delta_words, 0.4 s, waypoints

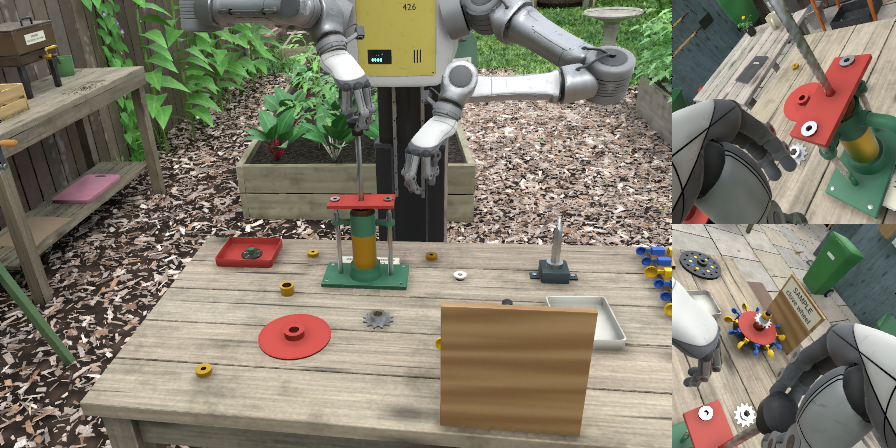R 17 369 1221, 0 100 1, 42 1 -91, 31, tips 15 26 134, 26 74 136, 8 74 135, -11 46 60. L 157 521 1227, 0 100 0, 71 0 71, 39, tips 14 -23 134, 26 -78 136, 7 -79 135, -11 -43 71. Base. Camera 754, -3 44 90, 100 7 0

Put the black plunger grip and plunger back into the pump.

R right 1 down 59 close 15t504542482i496475491m499480491r500500500 L right 0 open 1t500500500i500500500m500500500r500501500 B500500500
